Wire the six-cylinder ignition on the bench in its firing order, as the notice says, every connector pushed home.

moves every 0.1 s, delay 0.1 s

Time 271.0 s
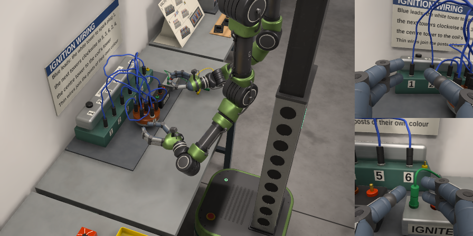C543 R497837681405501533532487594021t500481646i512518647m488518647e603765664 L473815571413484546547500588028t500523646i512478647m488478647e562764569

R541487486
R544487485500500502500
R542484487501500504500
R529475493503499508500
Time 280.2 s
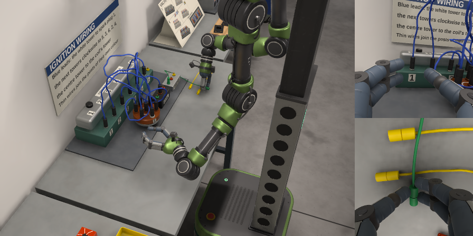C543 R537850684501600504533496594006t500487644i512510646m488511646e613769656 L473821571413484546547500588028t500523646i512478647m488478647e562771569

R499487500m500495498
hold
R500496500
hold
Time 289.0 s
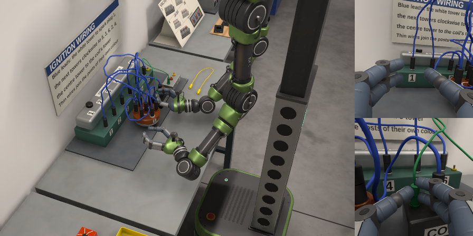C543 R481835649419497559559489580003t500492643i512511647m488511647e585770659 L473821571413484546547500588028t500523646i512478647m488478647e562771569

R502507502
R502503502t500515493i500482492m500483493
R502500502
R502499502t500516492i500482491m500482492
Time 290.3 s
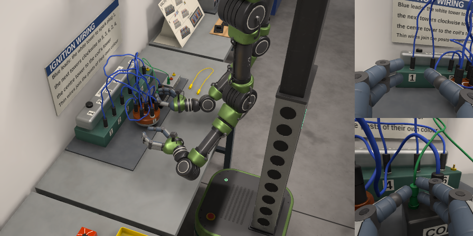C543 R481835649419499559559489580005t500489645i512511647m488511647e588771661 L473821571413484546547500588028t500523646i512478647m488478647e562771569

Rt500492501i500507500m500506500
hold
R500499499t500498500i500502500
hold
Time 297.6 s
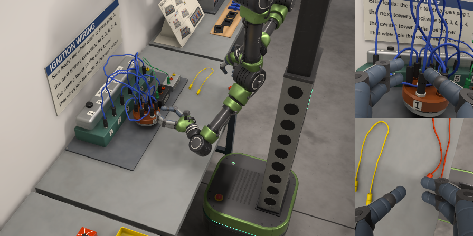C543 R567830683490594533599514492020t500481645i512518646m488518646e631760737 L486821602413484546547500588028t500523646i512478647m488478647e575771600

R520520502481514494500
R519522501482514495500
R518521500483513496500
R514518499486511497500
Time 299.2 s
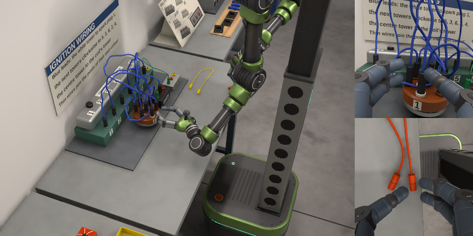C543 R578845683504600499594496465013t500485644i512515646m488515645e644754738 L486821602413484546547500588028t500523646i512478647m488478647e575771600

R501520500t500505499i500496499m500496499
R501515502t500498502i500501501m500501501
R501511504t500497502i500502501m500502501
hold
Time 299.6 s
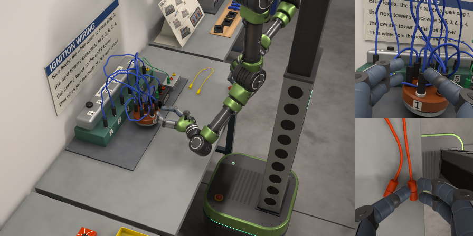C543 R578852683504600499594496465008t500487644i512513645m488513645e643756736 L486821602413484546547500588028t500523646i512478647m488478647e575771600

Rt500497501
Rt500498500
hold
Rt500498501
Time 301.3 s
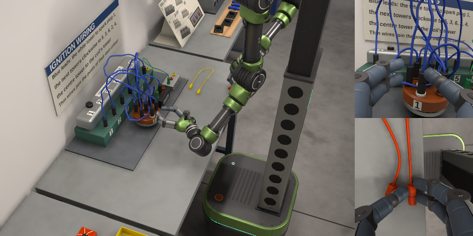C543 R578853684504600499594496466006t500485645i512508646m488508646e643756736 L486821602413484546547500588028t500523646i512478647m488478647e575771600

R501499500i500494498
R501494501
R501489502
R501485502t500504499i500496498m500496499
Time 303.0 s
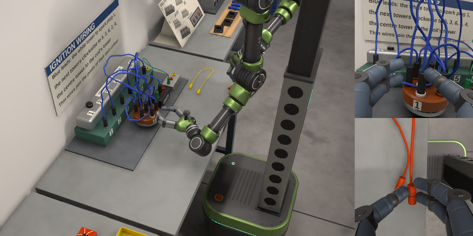C543 R576842686500600506596501472007t500485645i512508646m488508647e644754739 L486821602413484546547500588028t500523646i512478647m488478647e575771600

R481474499515485509500
R481474498516485509500
R481476497516485509500
R481478496516485509500
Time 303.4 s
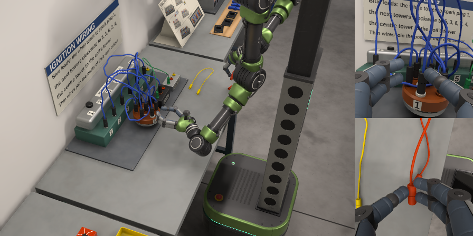C543 R570834687489597521599514490007t500485645i512508646m488508647e637755742 L486821602413484546547500588028t500523646i512478647m488478647e575771600

R482481496516485510500
R481483496516485510500
R481486495516485510500
R481488495517485510500
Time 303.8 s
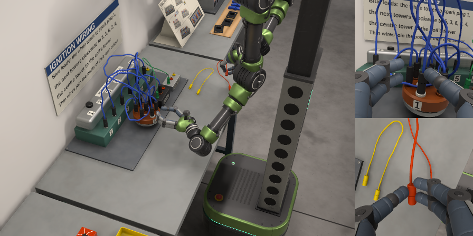C543 R564828686474590535597524510007t500485645i512508646m488508647e631757742 L486821602413484546547500588028t500523646i512478647m488478647e575771600

R481491494517485510500
R481493493517486510500
R481494493516486510500
R481495493516486510500
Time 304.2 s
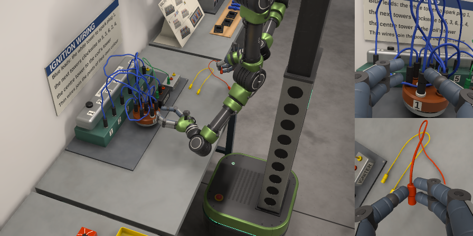C543 R557824684458579545590530530007t500485645i512508646m488508647e626759740 L486821602413484546547500588028t500523646i512478647m488478647e575771600

R481496492516485510500
R482498492517485510500
R482498491517485510500
R483499491517486510500
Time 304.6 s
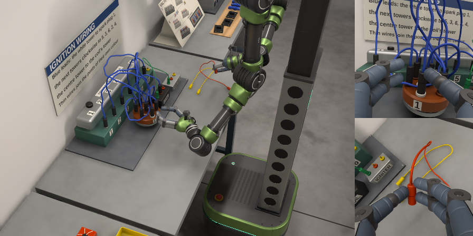C543 R550822682443565550580532550007t500485645i512508646m488508647e624761738 L486821602413484546547500588028t500523646i512478647m488478647e575771600

R483499490516486509500
R484499490516486509500
R484499489516486509500
R485499489517486510500
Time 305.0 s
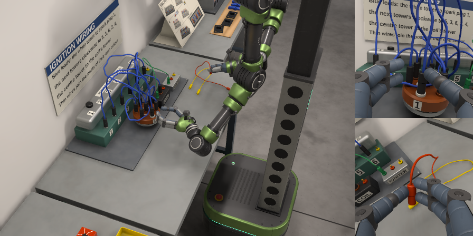C543 R544822679429548551568529568007t500485645i512508646m488508647e624762735 L486821602413484546547500588028t500523646i512478647m488478647e575771600

R486499489517486510500
R486498488517486510500
R487497486517486510500
R488497486517486510500
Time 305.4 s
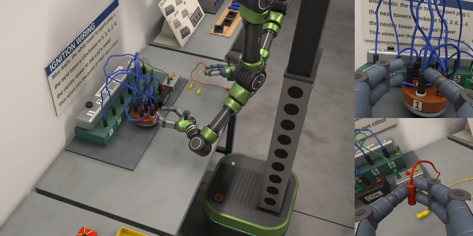C543 R539821676417530546553521582006t500485645i512508646m488508647e624763732 L486821602413484546547500588028t500523646i512478647m488478647e575771600

R489497485517486509500
R490497484518487509500
R492497483517488509500
R493498483517488508500
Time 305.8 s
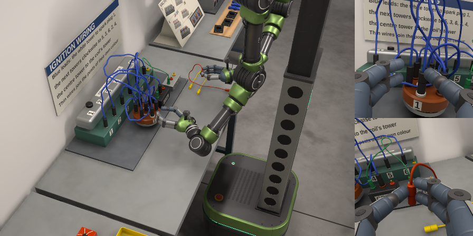C543 R534820671408513537538509592006t500485645i512508646m488508647e626764728 L486821602413484546547500588028t500523646i512478647m488478647e575771600

R495499486514490506500
R497500489510493504500
R499500494506496503500
hold
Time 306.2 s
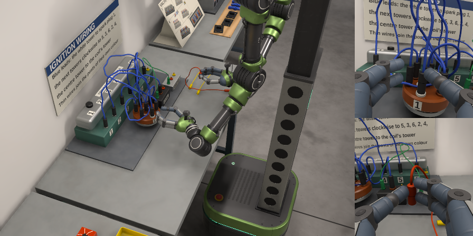C543 R532819666404500528528496596006t500485645i512508646m488508647e626765725 L486821602413484546547500588028t500523646i512478647m488478647e575771600

hold
hold
hold
hold
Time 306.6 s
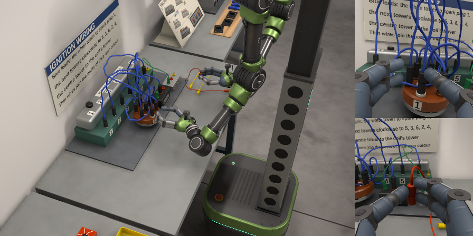C543 R532819665403498526526494596006t500485645i512508646m488508647e626765725 L486821602413484546547500588028t500523646i512478647m488478647e575771600

R497499500499498502500
R493500501498496503500
R488500502498494504500
R485500503497493504500
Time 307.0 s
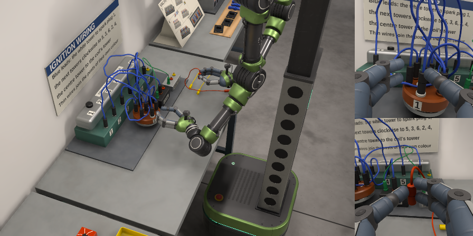C543 R531819665403497524524496597006t500485645i512508646m488508647e627766724 L486821602413484546547500588028t500523646i512478647m488478647e575771600

R482501504497492504500
R481502505497492504500
R480502504499491501500
R480501504501491499500
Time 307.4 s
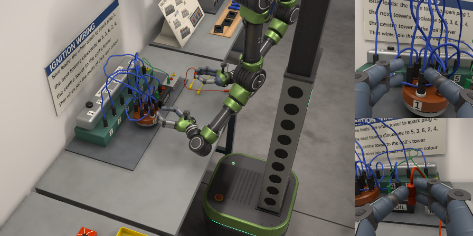C543 R526819666402493517517500599006t500485645i512508646m488508647e632766717 L486821602413484546547500588028t500523646i512478647m488478647e575771600

R479500504503490496500
R477501505504491495500
R469502505504493495500
R460503504503495496500
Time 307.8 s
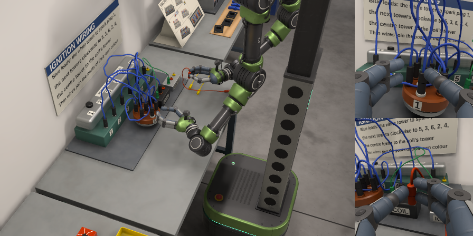C543 R519819667400495506507498600006t500485645i512508646m488508647e636767710 L486821602413484546547500588028t500523646i512478647m488478647e575771600

R453502502
R450502501
R449501501501500499500
R451503501
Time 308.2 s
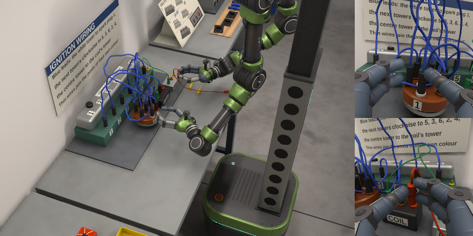C543 R505820668400498502502496600006t500485645i512508646m488508647e628769702 L486821602413484546547500588028t500523646i512478647m488478647e575771600

R458508501
R469515501
R481521501
R491523500
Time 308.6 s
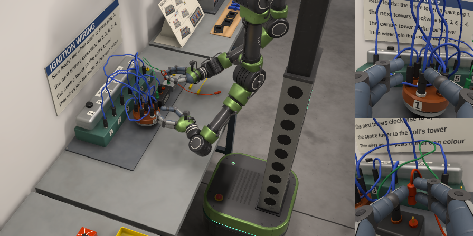C543 R490822668400498502502495600006t500485645i512508646m488508647e615771698 L486821602413484546547500588028t500523646i512478647m488478647e575771600

R497520500
R500515500
R502510500
hold
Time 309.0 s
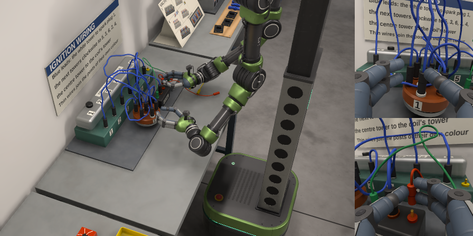C543 R488829668400498502503495600006t500485645i512508646m488508647e607771697 L486821602413484546547500588028t500523646i512478647m488478647e575771600

hold
R501500500
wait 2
R501502500
R501505499i500497499m500496498
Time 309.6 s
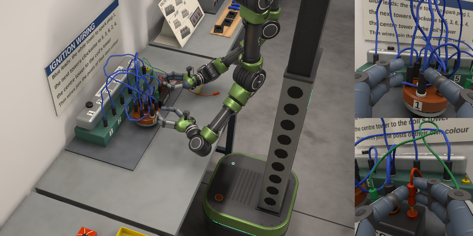C543 R488830668400499502503495600006t500485645i512508646m488508647e606771696 L486821602413484546547500588028t500523646i512478647m488478647e575771600

R502507499
R502507499
R502506500
R501505500
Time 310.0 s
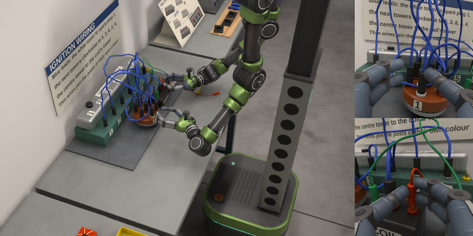C543 R488832668400499502503495600007t500485645i512508647m488508646e604771696 L486821602413484546547500588028t500523646i512478647m488478647e575771600

R501504500
hold
hold
Rt500506498i500495498m500495498
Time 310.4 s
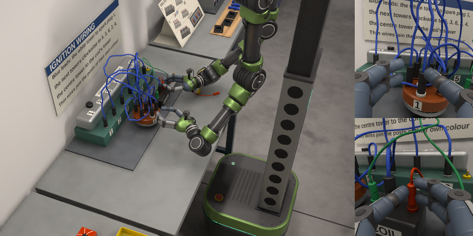C543 R488834668400498502503495600007t500485645i512509647m488508646e602771696 L486821602413484546547500588028t500523646i512478647m488478647e575771600

Rm500494497
Rt500507497i500494498
R501502500t500514494i500489495m500488494
R502505500t500523487i500481490m500481490
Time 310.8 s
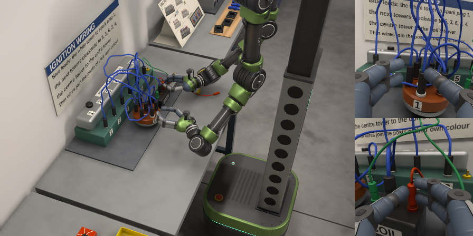C543 R488834668400498502503495600006t500485645i512508647m488508646e602771696 L486821602413484546547500588028t500523646i512478647m488478647e575771600

R502508500t500527485i500477488m500477488
R502510500t500526485i500477487m500478488
R502512500
R502511500t500522488i500479489m500480490
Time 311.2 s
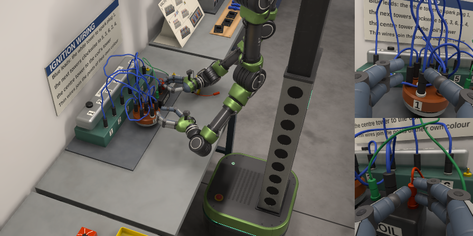C543 R488835668400498502502495600003t500488643i512508646m488508646e600771695 L486821602413484546547500588028t500523646i512478647m488478647e575771600

R502512501t500521489i500480490m500481490
hold
R502510501t500519491i500482491m500482492
R502506501t500515493i500485492m500485493
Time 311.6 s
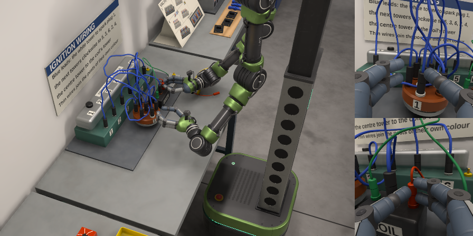C543 R488835668400496502503495600003t500488643i512508646m488508646e598770695 L486821602413484546547500588028t500523646i512478647m488478647e575771600

R502503501t500513494i500486493m500487494
R502500501
R501499501
R502499501t500515494m500486494
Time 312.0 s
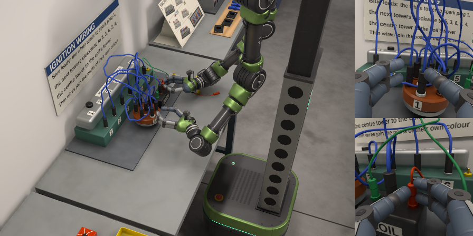C543 R488835668400498502503495600004t500487643i512508646m488508646e600771695 L486821602413484546547500588028t500523646i512478647m488478647e575771600

hold
Rt500517492i500485493m500485493
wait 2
R501500500t500509497i500492497m500492497
R501500499t500500501i500501500m500500501
R501500498t500498500i500501500m500501500
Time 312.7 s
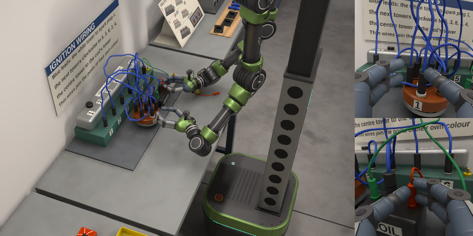C543 R488835668400498502502495600004t500487644i512508646m488508646e601771695 L486821602413484546547500588028t500523646i512478647m488478647e575771600

R501500497499499500500t500498499i500502499m500502499
Rt500497499i500503499m500503499
Rt500497500m500503499
Rt500500501i500502500
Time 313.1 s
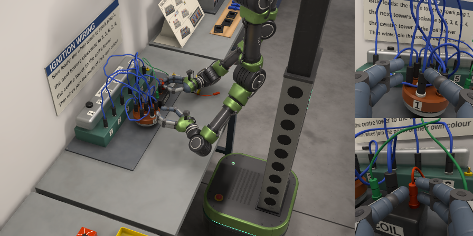C543 R488835667400499502502495600010t500484643i512511646m488512647e601771695 L486821602413484546547500588028t500523646i512478647m488478647e575771600

Rt500502500
R504495500i500501500
R509491500
R516487500i500502500m500502500
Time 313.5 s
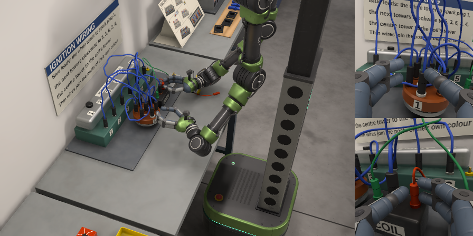C543 R489835667400499502502496600012t500485644i512513646m488513646e601771695 L486821602413484546547500588028t500523646i512478647m488478647e575771600

R523485500t500498501i500504500m500504500
R532485500t500497501
R540487499m500503501
R546489499t500498501
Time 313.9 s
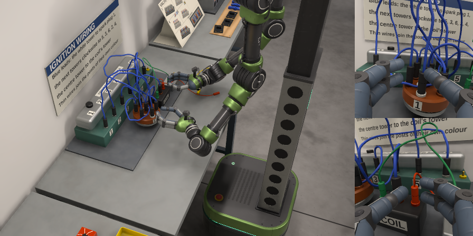C543 R496830667400499502502496600017t500483644i512517646m488517646e612771698 L486821602413484546547500588028t500523646i512478647m488478647e575771600

R548489499500500501500
R546484500501500505500t500499501
R542478500501500508500
R533476501500500509500
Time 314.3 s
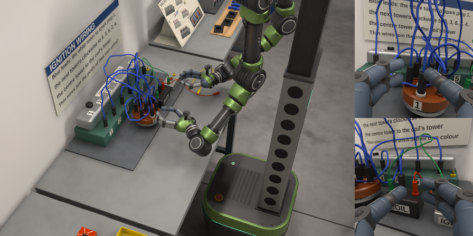C543 R511826667400497502502495600019t500481645i512517646m488518647e626770702 L486821602413484546547500588028t500523646i512478647m488478647e575771600

R524479501500500508500
R514486501
R507493500
hold
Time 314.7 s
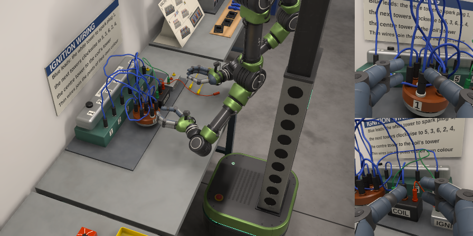C543 R518820667401489502502495600020t500481646i512517646m488518647e634768706 L486821602413484546547500588028t500523646i512478647m488478647e575771600

hold
hold
R503501499501500498500
R507502497502501494500
R513503495504502489500
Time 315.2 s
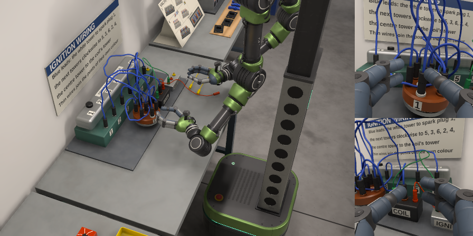C543 R519820667401490502502495600020t500481646i512517646m488518647e634767707 L486821602413484546547500588028t500523646i512478647m488478647e575771600

R519504492505502484500
R524505492506502480500
R526506491507501478500
R523505493506500480500
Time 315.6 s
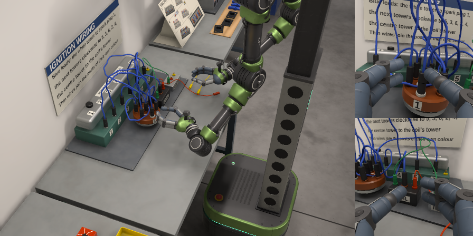C543 R524821665400507504503489599020t500481646i512517646m488518647e639765714 L486821602413484546547500588028t500523646i512478647m488478647e575771600

R519504495505499483500
R516503499505500484500
R515504501506501483500
R515503501506501483500
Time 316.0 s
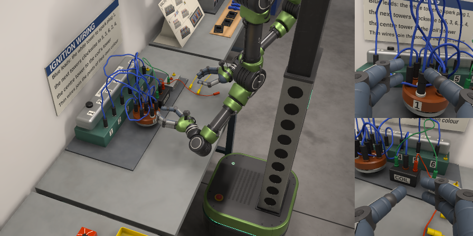C543 R531823663404527505500482598020t500481646i512517646m488518647e642761723 L486821602413484546547500588028t500523646i512478647m488478647e575771600

R515503497505499484500
R515503495504498484500
R515504495504497481500
R515504497504497478500
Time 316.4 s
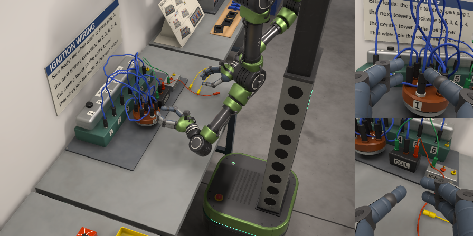C543 R535825663410544507496477597020t500481646i512517646m488518647e644760727 L486821602413484546547500588028t500523646i512478647m488478647e575771600

R515502499504496476500
R514501502504496476500
R513501504504495476500
R513502506504495476500
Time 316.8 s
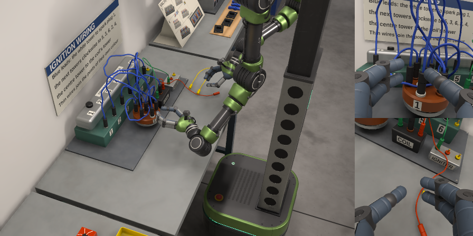C543 R540827663424565506486474596020t500481646i512517646m488518647e647759725 L486821602413484546547500588028t500523646i512478647m488478647e575771600

R512503509503494476500
R512505511502494475500
R512507513502494475500
R512510513502493475500
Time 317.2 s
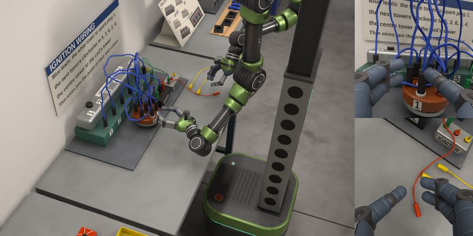C543 R545828666444583505473477594020t500481646i512517646m488518647e648761716 L486821602413484546547500588028t500523646i512478647m488478647e575771600

R512513515502493476500
R510517514502493476500
R509520514502493476500
R507522513502493476500
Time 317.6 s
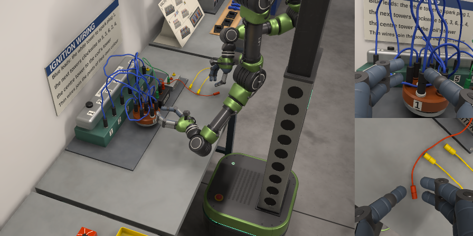C543 R549833670467594503461484591020t500481646i512517646m488518647e644764706 L486821602413484546547500588028t500523646i512478647m488478647e575771600

R506522512502493476500
R504519510502494480500
R502514507501495484500
R501508504501497490500
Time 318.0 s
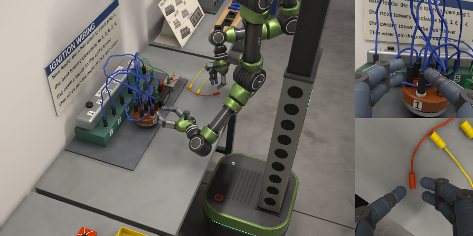C543 R551840674491600503451493587020t500481646i512517646m488518647e632768701 L486821602413484546547500588028t500523646i512478647m488478647e575771600

R501504502500499494500
hold
R501500501500500499500
hold
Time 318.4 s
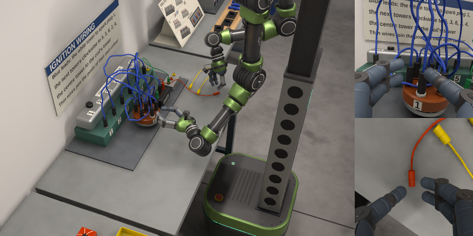C543 R551842675498600503449496586020t500481646i512517646m488518647e627769699 L486821602413484546547500588028t500523646i512478647m488478647e575771600

hold
R499507498500503500500
R497514497500505500500
R496522496500507500500
R496525497500507500500
